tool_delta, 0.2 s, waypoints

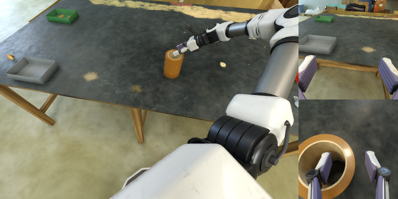R 170 490 691, -68 66 33, 43 0 90, 56. L -561 388 183, 5 7 100, 100 1 -5, 96. Camera 637, 0 83 56, 100 0 0

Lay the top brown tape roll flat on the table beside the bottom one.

R497500503500501500500 L500500499500500500500
